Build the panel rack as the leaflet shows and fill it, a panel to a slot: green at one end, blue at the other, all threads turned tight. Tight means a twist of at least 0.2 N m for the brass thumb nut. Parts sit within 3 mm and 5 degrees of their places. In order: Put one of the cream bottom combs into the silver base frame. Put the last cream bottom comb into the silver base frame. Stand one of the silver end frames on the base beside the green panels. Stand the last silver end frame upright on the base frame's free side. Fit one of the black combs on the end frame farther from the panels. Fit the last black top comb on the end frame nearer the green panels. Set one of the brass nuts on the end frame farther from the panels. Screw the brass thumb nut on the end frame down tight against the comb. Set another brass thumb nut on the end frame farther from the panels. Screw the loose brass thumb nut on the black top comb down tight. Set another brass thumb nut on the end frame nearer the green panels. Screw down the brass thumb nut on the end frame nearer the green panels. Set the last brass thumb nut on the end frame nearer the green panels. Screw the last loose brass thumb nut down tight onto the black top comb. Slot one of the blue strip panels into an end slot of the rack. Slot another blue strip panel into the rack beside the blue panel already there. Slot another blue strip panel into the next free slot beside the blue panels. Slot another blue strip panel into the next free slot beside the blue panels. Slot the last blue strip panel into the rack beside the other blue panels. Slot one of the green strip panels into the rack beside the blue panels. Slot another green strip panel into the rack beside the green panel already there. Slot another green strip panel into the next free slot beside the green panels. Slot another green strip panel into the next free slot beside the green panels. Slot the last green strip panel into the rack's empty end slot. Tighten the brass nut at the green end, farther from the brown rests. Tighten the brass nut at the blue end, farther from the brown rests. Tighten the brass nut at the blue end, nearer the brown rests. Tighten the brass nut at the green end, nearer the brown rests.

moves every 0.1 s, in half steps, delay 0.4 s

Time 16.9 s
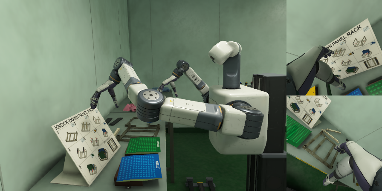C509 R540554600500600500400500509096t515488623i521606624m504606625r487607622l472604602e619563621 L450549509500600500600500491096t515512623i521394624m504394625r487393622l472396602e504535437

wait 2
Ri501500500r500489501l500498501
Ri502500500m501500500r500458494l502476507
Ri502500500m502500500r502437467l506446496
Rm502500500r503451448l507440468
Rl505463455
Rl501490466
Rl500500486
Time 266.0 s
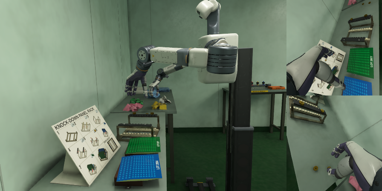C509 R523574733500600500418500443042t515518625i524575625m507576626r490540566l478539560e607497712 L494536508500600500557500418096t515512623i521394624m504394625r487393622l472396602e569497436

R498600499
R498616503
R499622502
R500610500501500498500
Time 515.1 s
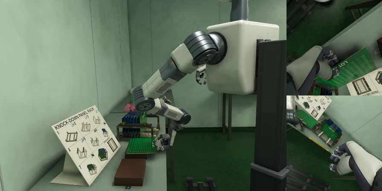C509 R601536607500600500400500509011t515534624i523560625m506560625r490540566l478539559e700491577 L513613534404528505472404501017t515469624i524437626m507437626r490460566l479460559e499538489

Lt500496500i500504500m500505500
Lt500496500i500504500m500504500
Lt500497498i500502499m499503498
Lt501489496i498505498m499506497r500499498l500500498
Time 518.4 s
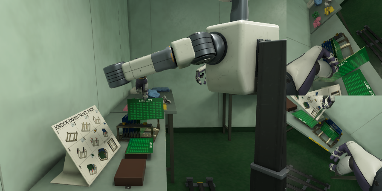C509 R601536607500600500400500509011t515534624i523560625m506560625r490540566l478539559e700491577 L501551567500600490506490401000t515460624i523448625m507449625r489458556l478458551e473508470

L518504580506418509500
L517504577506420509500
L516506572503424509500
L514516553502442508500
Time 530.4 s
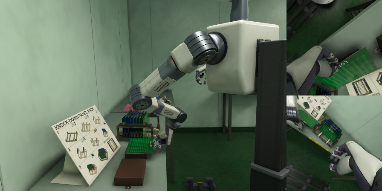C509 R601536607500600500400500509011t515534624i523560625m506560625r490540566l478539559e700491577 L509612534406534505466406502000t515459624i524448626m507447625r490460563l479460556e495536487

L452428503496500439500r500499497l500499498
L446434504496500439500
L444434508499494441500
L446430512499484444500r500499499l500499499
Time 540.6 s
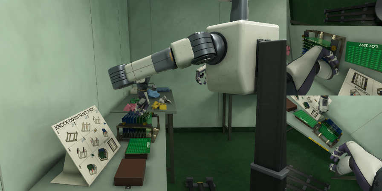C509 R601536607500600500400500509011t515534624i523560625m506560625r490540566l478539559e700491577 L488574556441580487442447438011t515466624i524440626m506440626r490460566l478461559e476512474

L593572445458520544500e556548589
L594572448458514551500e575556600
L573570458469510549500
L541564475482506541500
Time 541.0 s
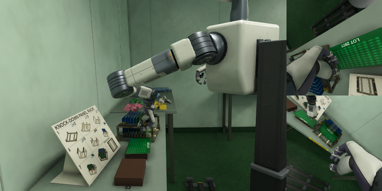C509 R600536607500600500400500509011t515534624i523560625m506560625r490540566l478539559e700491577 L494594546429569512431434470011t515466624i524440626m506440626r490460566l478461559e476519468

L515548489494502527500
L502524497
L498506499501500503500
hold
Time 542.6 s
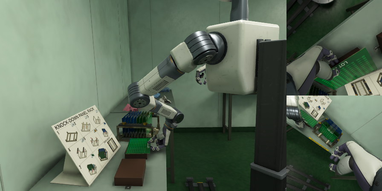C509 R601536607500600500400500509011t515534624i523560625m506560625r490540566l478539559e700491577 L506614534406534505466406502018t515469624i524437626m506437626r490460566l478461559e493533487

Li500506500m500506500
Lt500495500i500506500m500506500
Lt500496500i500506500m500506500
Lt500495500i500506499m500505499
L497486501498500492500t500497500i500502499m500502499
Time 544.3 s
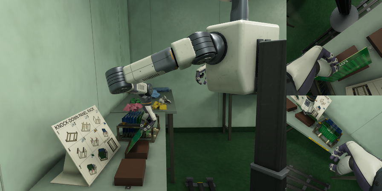C509 R601536607500600500400500509011t515534624i523560625m506560625r490540566l478539559e700491576 L494588535449586502414449505000t515460624i524449625m506448625r491460560l479460554e474514466

L514424533502420489500
L515428535504418491500
L516436540507420493500t502479491r500498499l500500499e492474490
L518446548507420493500
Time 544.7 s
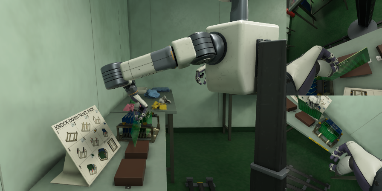C509 R600536607500600500400500509011t515534624i523560625m506560625r490540566l478539559e700491576 L490573539474596494407473476000t515460624i525449625m505448625r491459557l479459552e471508461

L522454556507420493500
L526464564509418494500
L531470567509420497500
L532476570511420498500
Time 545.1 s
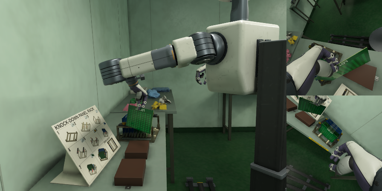C509 R601536607500600500400500509011t515534624i523560625m506560625r490540566l478539559e700491577 L493560546486598486432480429000t515460624i525449625m505448625r490457556l478458551e470504458

L532480570511420498500
L534486571512418501500
L534490574511418502500
L534496574509418504500e542508599
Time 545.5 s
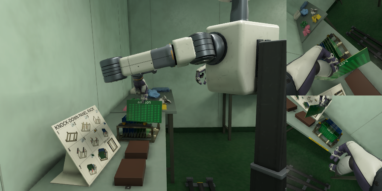C509 R601536607500600500400500509011t515534624i523560625m506560625r490540566l478539559e700492577 L499552559497599487480486403000t515460624i525449625m505448625r490457555l478458551e470502463

L536500575509418504500e553508607
L536502575510418507500e568508614
L536502575509418508500
L537502574506420509500
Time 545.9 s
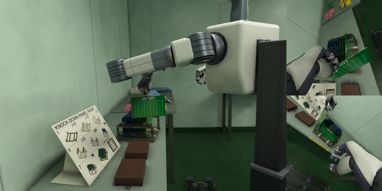C509 R601536607500600500400500509011t515534624i523560625m506560625r490540566l478539559e700492577 L505550574502600494534494406000t515460624i525449625m505448625r490457555l478458551e474504476

L535504572503422509500
L532512560502432508500
L522522542503450507500
L513524521502472504500
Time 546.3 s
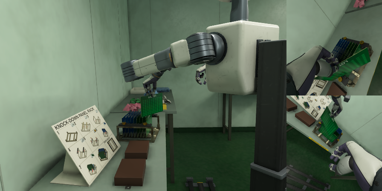C509 R601536607500600500400500509011t515534624i523560625m506560625r490540566l478539559e700492577 L512550589499600501579501439000t515460624i525449625m505448625r490457555l478458551e487506499

L504514508501488503500
hold
hold
Li496511496
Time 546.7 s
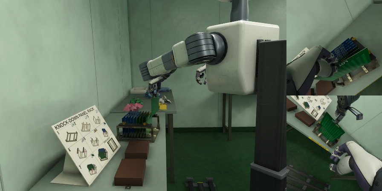C509 R601536607500600500400500509011t515534624i523560625m506560625r490540566l478539559e700492577 L518553601494600502597507476000t515460624i525449625m505448625r490457555l478458551e508507517

hold
hold
L479510503502500497500
L459522503503498495500e482502488
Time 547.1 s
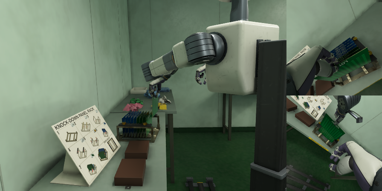C509 R600536607500600500400500509011t515534624i523560625m506560625r490540566l478539559e700492577 L518554601493600501598507479000t515460624i525449625m505448625r490457555l478458551e511508519

L454532500507498493500
L467534495511498495500
L483524496
L495510497504500498500
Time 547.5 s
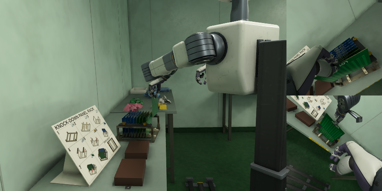C509 R601536607500600500400500509011t515534624i523560625m506560625r490540566l478539559e700492577 L516555602494600502598506479000t514460624i524449626m505448625r490457555l478458551e511508519

L500500500
hold
hold
L500502500502500501500
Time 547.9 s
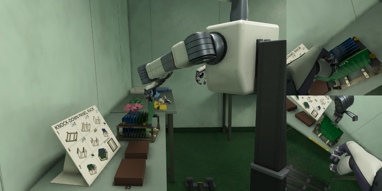C509 R600536607500600500400500509011t515534624i523560625m506560625r490540566l478539559e700491577 L510561601497600507598505481000t514460624i524449626m505448625r490457555l478458551e506511515

L501508498503498502500
L501512498
L501514498
L501510498
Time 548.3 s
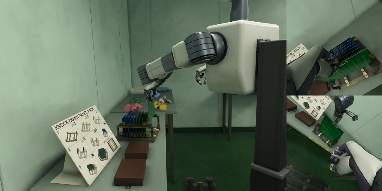C509 R601536607500600500400500509011t515534624i523560625m506560625r490540566l478539559e700491577 L510561601497600508598504480000t514460624i524449626m505448625r490457555l478458551e506511514

L499506497t502478490i497511495
L500504500497500501500
L501506506494500501500
L504506508494500501500
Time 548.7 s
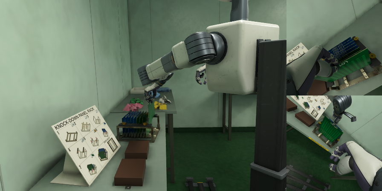C509 R601536607500600500400500509011t515534624i523560625m506560625r490540566l478539559e700491577 L510563601496600509598505481000t514460624i524449626m505448625r490457555l478458551e506512514

L505506506494500501500
hold
hold
L500500500
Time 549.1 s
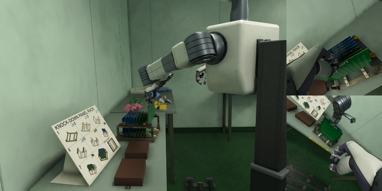C509 R601536607500600500400500509011t515534624i523560625m506560625r490540566l478539559e700491577 L510565601496600507598505481000t514460624i524450625m505448625r490457555l478458551e507513515

hold
hold
L500522500494498501500
L500548500492498502500
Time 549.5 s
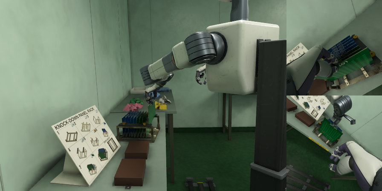C509 R601536607500600500400500509011t515534624i523560625m506560625r490540566l478539559e700491577 L511565602496600505598505481000t514460624i524450625m505448626r490457555l478458551e509512516

L502570501493498500500
L502576501
L502566501
L500552500
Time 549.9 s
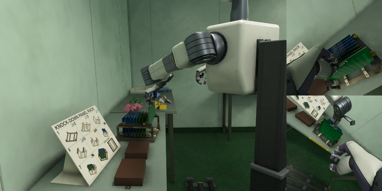C509 R601536607500600500400500509011t515534624i523560625m506560625r490540566l478539559e700491577 L511568602495600503598505482000t514460624i524449625m505448626r490457555l478458551e510513517

L502540504e515510503
L504530505t508480491m500512493
L505520506
hold
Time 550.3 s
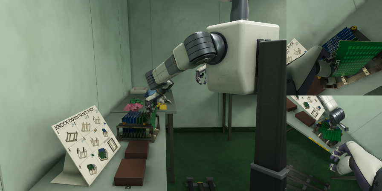C509 R601536607500600500400500509011t515534624i523560625m506560625r490540566l478539559e700491577 L510581601495600500598505483000t511459623i524450625m505447626r490457555l478458551e516519517

Lt509480492i497511495
hold
hold
L502502504t510479492i496511495m501512494
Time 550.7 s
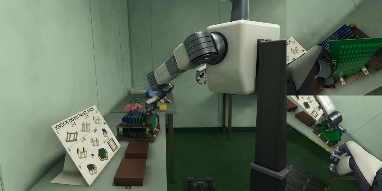C509 R601535607500600500400500509011t515534624i523560625m506560625r490540566l478539559e700491577 L511585601495600501598505483000t510459623i524450625m504447626r490457555l478458551e518520518

L504494505
L502486504
L502482504m498510495
L499486502
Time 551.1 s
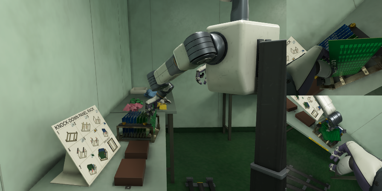C509 R601535607500600500400500509011t515534624i523560625m506560625r490540566l478539559e700491577 L510585601495600501598505483000t511459623i524450625m505447625r490457555l478458551e518520518

L500492500
Lt509478491m499512494
hold
hold
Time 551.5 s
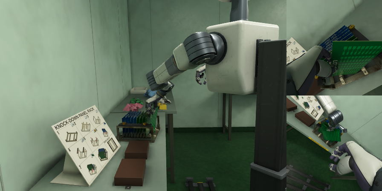C509 R601536607500600500400500509011t515534624i523560625m506560625r490540566l478539559e700491577 L511583602495600501598505482000t513459624i523450625m506447626r490457555l478458551e517519518

L501500498502500511500
L504502498503498521500
L506504499504498527500
L503502499504498527500i497510495m500513493
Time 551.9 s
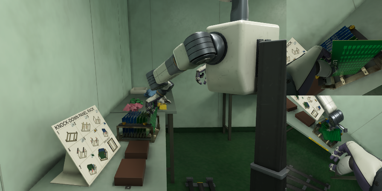C509 R601536607500600500400500509011t515534624i523560625m506560625r490540566l478539559e700491577 L511583602495600501598505482000t513459624i523450625m505447626r490457555l478458551e517519518

L503502499504498529500
L503504499504498527500
L503504499504500519500
L501506498502500511500i499509496m500514492
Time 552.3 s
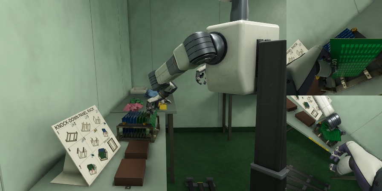C509 R601536607500600500400500509011t515534624i523560625m506560625r490540566l478539559e700491577 L511583602482598502597518483000t513459624i523450625m505447626r490457555l478458551e519520519

L501512498
L500518500
L499514502t509479491i497511496m503515491
L501508503
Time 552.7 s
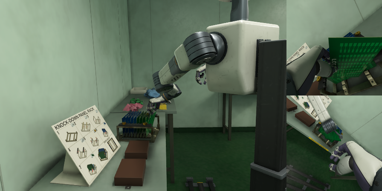C509 R601536607500600500400500509011t515534624i523560625m506560625r490540566l478539559e700491577 L511584601466594505593534484000t513459624i522449625m505447627r490457555l478458551e524522520

hold
hold
L502496501498500496500
L501484498498502492500
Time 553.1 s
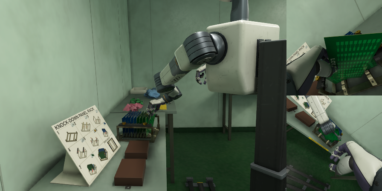C509 R601536607500600500400500509011t515534624i523560625m506560625r490540566l478539559e700491577 L510586601465594505592535485000t513459624i522449625m503447626r490457555l478458551e526523520

L502474497499504484500e457480495
L505466496496504481500
L511464495494504477500
L519466496490504479500t504479491i499512494m501510494
L529478493483504486500
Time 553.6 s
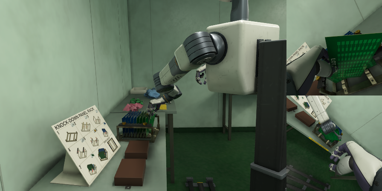C509 R601536607500600500400500509011t515534624i523560625m506560625r490540566l478539559e700491577 L511585601467594504593533484000t514459624i522449626m503447626r490457555l478458551e524522519

L537488492475502495500t500478491i498514494
L540496491467500502500t499479491i496515493m503509495
L540500491467500506500
L538502490468500507500t498479491i494515493m503508496
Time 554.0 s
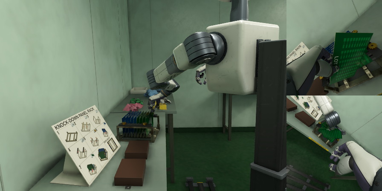C509 R601536607500600500400500509011t515534624i523560625m506560625r490540566l478539559e700491577 L513578600481598501596519480000t518460624i523447626m503451624r490457555l478458551e517518518

L534502489474500506500
L520502492485500504500t497479490m500505497
L508502496493500503500i497513494m498502499
hold
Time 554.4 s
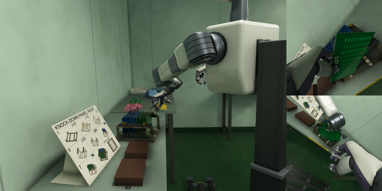C509 R601536607500600500400500509011t515534624i523560625m506560625r490540566l478539559e700491577 L521577597482597482596513476000t519460624i526448625m504451624r490457555l478458551e526516523

Lt497479491m500505498
Li499512495m499509496
L497502491501502498500t498483493i499511496m499508496
L491508470500508493500t497484494i499510496m499507496
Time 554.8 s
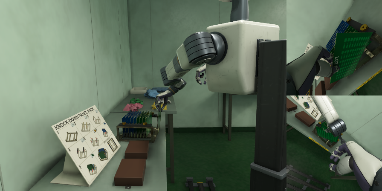C509 R601536607500600500400500509011t515534624i523560625m506560625r490540566l478539559e700491577 L525577595479593470596513475000t518460624i522448626m506450624r490457555l478458551e536515526

L485512451500514490500t497485494
L482514444498514489500t497486495i498509497m500506497
L483516443498514489500t498487495i498508497e419512459
L487518448496514488500i498507497
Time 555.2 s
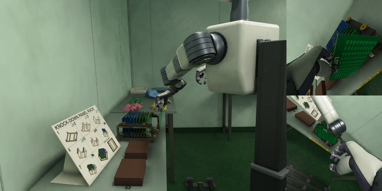C509 R601536607500600500400500509011t515534624i523560625m506560625r490540566l478539559e700491577 L525577595479593470596513474000t516459624i523448626m506448626r490457555l478458551e535515526

L491522460497510491500m499506497
L496528478498506496500t500487495i498506497
L499526494501502498500
L501520506507500497500
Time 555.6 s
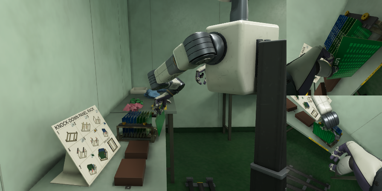C509 R600536607500600500400500509011t515534624i523560625m506560625r490540566l478539559e700491577 L522580584483594471593506465000t514460624i523449626m507448626r490457555l478458551e517519517

L503514509515500496500t500488496
L502510511519500496500
L503508514522500496500i499506498
L503508517522500496500
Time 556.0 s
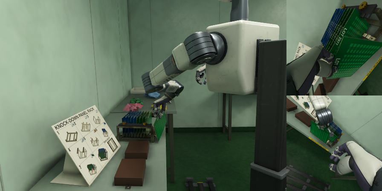C509 R601536607500600500400500509011t515534624i523560625m506560625r490540566l478539559e700491576 L521585579485594471592502460000t514460624i523449625m506448626r490457555l478458551e511522513

L503510517521500495500
L505512518521500495500
L505514518521500495500
L505516521521500495500
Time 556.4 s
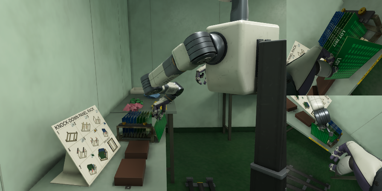C509 R601536607500600500400500509011t515534624i523560625m506560625r490540566l478539559e700491577 L522588582487598482592505461000t514460624i523448625m506448626r490457555l478458551e509524510

L503512517517500497500
hold
hold
Lt503488496i498507497
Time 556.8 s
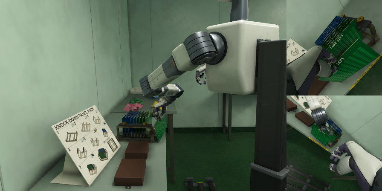C509 R601536607500600500400500509011t515534624i523560625m506560625r490540566l478539559e700491577 L523590586491600496592507461000t513460624i523448626m506448626r490457555l478458551e508526508

L500500500
hold
L502500501501494503500
L501500503501486506500
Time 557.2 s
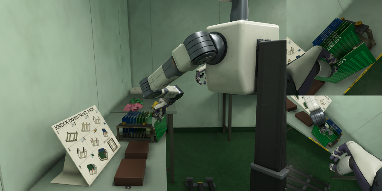C509 R601536607500600500400500509011t515534624i523560625m506560625r490540566l478539559e700491577 L523592588492600503592509462000t513460624i523448626m506448626r490457555l478458551e508528507

L501500503500482507500
L501500503499482509500
L501500503499482509500
L502500504497482508500
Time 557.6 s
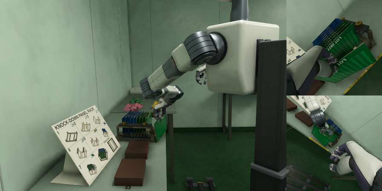C509 R601536607500600500400500509011t515534624i523560625m506560625r490540566l478539559e700491577 L523592588491600503592509463000t513460624i523448625m506448626r490457555l478458551e509528508

L502502504496484509500
L502504504494486508500
L501510506493492507500
L501514506491496503500t504488496i499506498
